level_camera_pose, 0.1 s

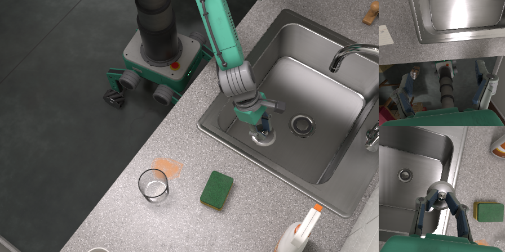R 152 1126 494, 37 90 -25, -56 0 -83, 19. L 183 1032 930, 0 100 0, -46 0 -89, 116. Camera 1403, -4 91 42, 100 5 0
R538782373537590475444500417019 L546758482500600500454500411116

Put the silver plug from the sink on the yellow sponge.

R529781364533590471435500424001
